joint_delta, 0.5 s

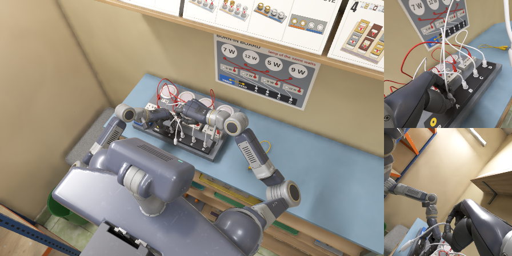R joints 13 59 -54 97 92 -52 -29, 402 164 280, 0 67 -74, 0 74 67, 0, tips 18 39 107, 19 51 108, 7 45 63, -10 43 56, -22 41 51. L joints 90 51 -80 107 79 -68 -11, 441 268 85, 2 -31 -95, -92 38 -14, 4, tips 15 -36 125, 24 -56 126, 6 -55 125, -10 -43 56, -22 -42 51. Torso joints 525. Base. Camera -108 -265 1202, 44 33 -83, 48 -87 -9

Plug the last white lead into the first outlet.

R499501500498501500499500t501509495i502492495m500500500r500500500l500500500 L508484486491490507483496t502479492i497513495m500509495r500500500l501500500 B500500500
